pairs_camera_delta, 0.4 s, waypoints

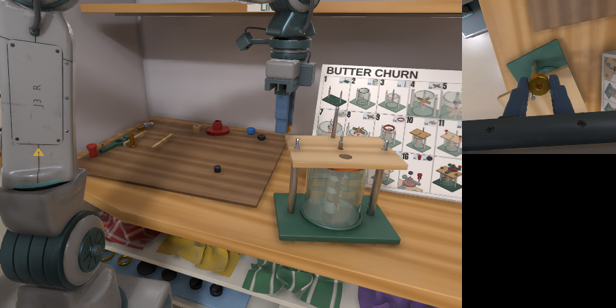R 100 -56 584, 0 91 42, 42 -38 82, 26. Base. Camera 390, 0 -91 -42

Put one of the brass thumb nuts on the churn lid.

position x=+10 y=+1 z=-19 rotation rx=-0.3 ry=-1.9 rz=-0.9 grip=-26 | base forward=+0 left=+0 turn_left=+0.0
